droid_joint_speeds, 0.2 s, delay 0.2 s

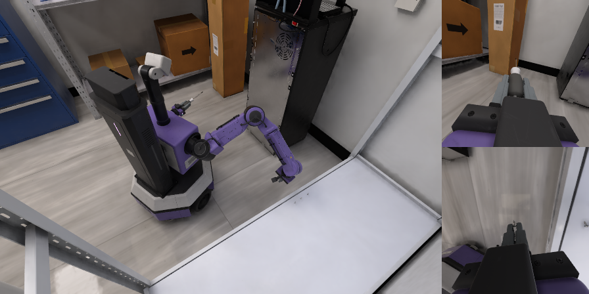R joints 125 22 -56 99 -136 70 73, 332 -580 222, 18 23 -96, -21 -94 -27, 7. L joints 29 84 105 132 -75 73 -81, 487 300 291, 100 0 0, 0 -100 -5, 29. Torso joints 97. Base. Camera -403 -727 1312, 51 41 -76, 60 -80 -3

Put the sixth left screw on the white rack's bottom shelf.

[-0.06, 0.25, -0.29, -0.17, -0.07, -0.21, -0.27, 1.00, 0.00, 0.00, 0.00, -0.01, -0.01, 0.00, 0.00, 0.79, 0.002, 0.000, 0.000, 0.00]
